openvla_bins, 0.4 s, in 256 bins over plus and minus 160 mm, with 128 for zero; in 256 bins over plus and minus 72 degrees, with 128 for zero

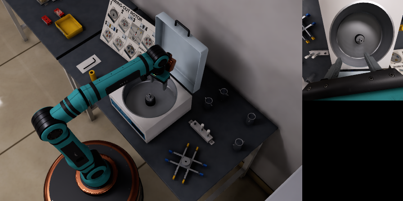R 37 -83 1740, 4 51 86, -77 -53 35, 68. Base. Camera 1709, -5 -51 -86

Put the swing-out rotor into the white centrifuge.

158 208 116 128 124 122 157 128 128 128
